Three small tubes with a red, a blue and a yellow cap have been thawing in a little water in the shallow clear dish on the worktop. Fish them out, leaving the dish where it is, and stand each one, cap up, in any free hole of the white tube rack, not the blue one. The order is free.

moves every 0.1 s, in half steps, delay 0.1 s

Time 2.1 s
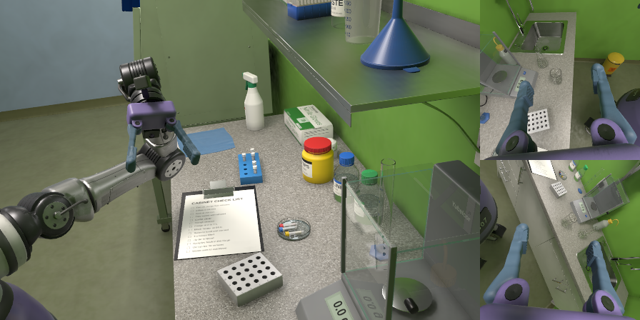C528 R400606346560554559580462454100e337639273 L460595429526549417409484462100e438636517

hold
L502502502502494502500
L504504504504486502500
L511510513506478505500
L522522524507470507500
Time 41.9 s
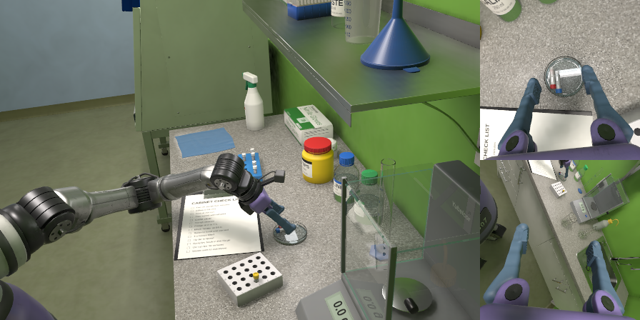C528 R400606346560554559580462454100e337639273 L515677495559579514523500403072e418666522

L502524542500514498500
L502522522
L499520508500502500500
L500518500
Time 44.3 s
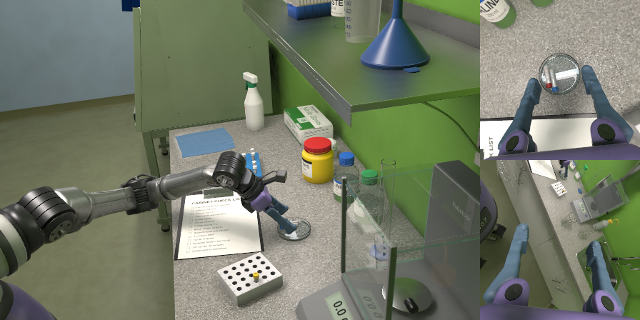C528 R400606346560554559580462454100e337638273 L517678496561579509515500401072e417667522

hold
hold
L509506487
L517514473
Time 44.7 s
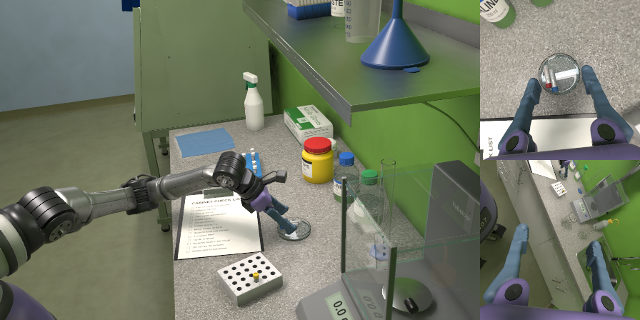C528 R400606346560554559580462454100e337639273 L517678495561579509515500401072e417667522

L517514471
L514512477500498500500
L509510487
L503512494
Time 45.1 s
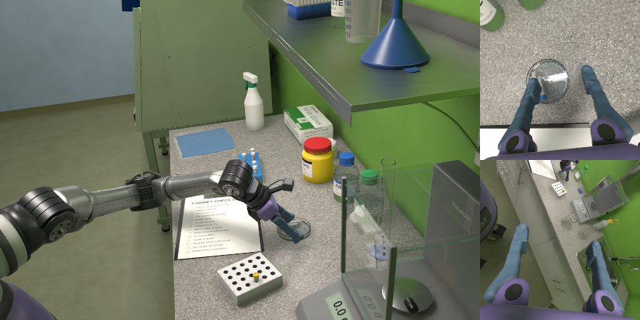C528 R400606346560554559580462454100e337639273 L520681490561579509515500401072e421664522

hold
L498504498
L501504494
L501504490
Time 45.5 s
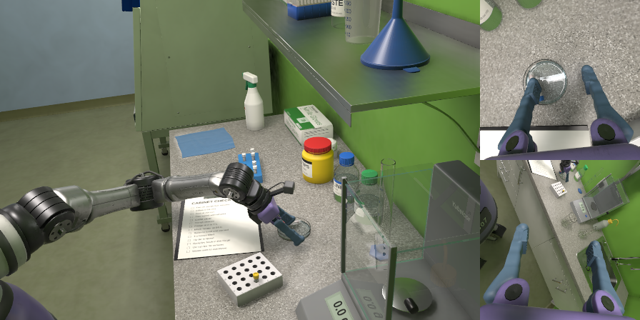C528 R400606346560554559580462454100e337638273 L520682489561579510515500401072e421664522

L501504490
L503502490
L503496492
L500488498
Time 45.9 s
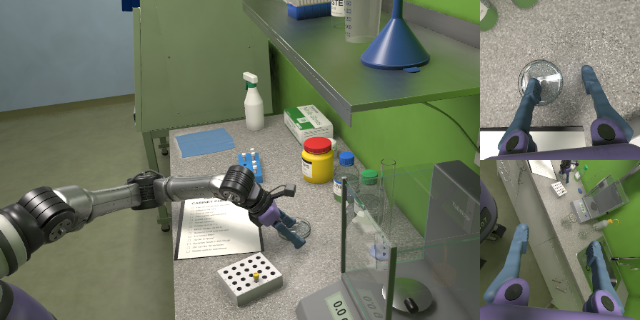C528 R400606346560554559580462454100e337639273 L521682487561579510515500401072e422663521

L497490508
L497496514
L499506510
L502510504
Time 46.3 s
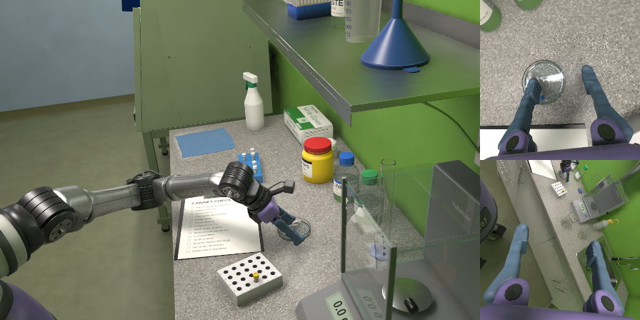C528 R400606346560554559580462454100e337639273 L520681488561579509515500401072e421663521

hold
L500504496
L501504490
L502504482
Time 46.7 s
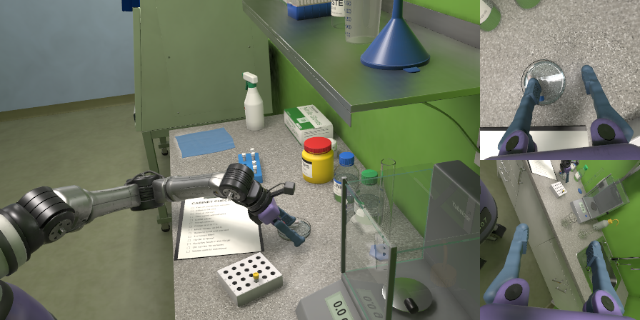C528 R400606346560554559580462454100e337638273 L521682488561579510515500401072e421664521

L504506478
L504504480
L503494488
L498484500
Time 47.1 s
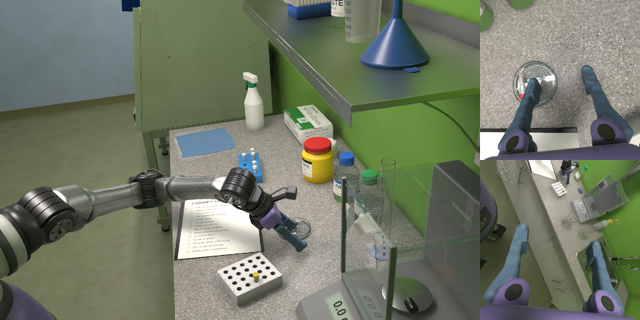C528 R401606346560554559580462454100e337639273 L521683484561579510516500401072e423662521

L487478531500496500500
L476480560500492500500
L479486554500492500500
L487494535500494500500
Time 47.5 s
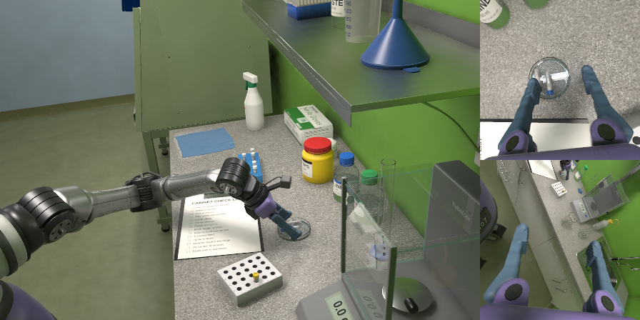C528 R400606346560554559580462454100e337639273 L518678492560579511519500402072e420664521

L495498516
L497500506
L500500502500498500500
hold
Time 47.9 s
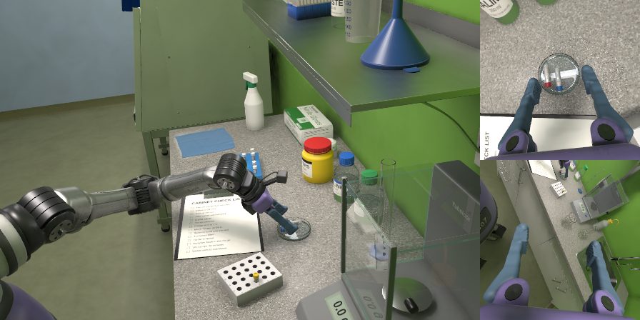C528 R400606346560554559580462454100e337639273 L517678495560579513521500402072e418666522

hold
hold
hold
L498502502500502500460
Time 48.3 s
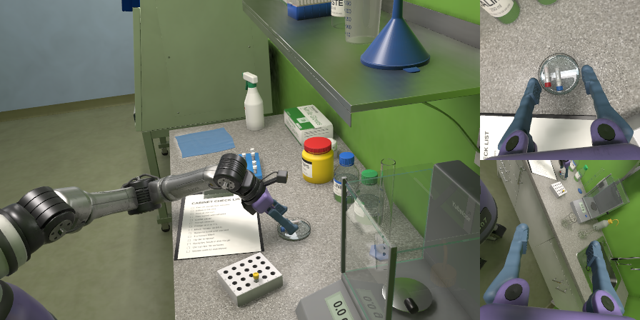C528 R400606346560554559580462454100e337639273 L517678495560579513522500402072e418666522

L496506504500506500460
L496510504500506500460
L498508502500506500460
L498508502500504500468e489500505
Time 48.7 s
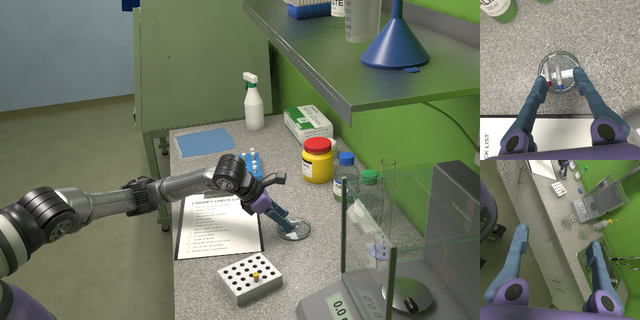C528 R400606346560554559580462454100e337639273 L516679496560579511518500402034e417668522

L496508504500504500500
L496506502500504500500
L498506502500504500500
L502510502
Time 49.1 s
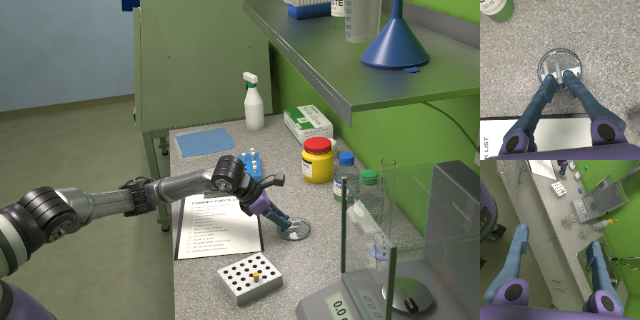C528 R400606346560554559580462454100e337639273 L515681496561579509515500401014e415668522

L504516500
L498512500
L492506499
L498504500
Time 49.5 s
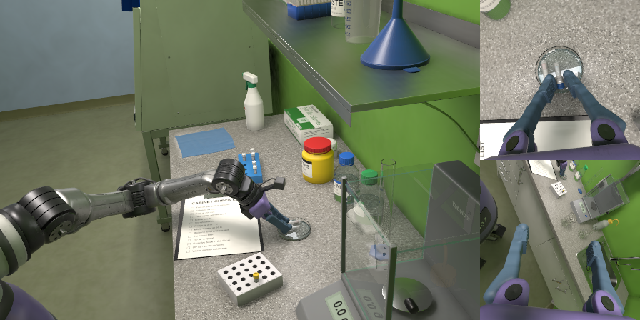C528 R401606346560554559580462454100e337639273 L515683496561579509514500401014e414669522

L506504501
L502504500
L494504499
L496504500
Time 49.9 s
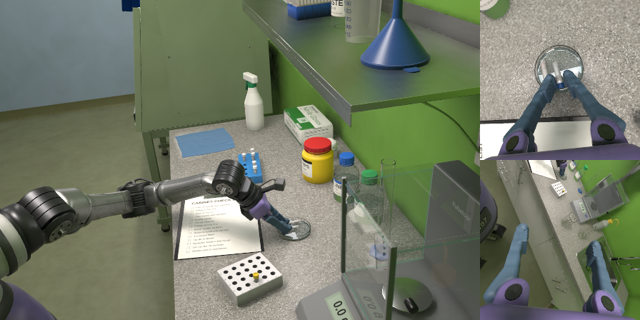C528 R401606346560554559580462454100e337638273 L515684496561579509514500401014e414669522

L502504500
L504506500
hold
hold
